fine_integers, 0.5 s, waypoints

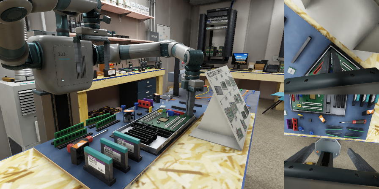R 361 -29 255, 0 0 -100, 0 -100 0, 128. L 688 263 42, 0 0 -100, 78 -63 0, 7. Camera 993 -475 325, -61 75 -24, 78 63 0
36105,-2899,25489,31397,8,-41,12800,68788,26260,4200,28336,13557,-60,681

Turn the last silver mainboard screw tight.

36133,-2848,25474,31396,6,-38,12800,68789,26216,4277,28266,13818,-13,2184
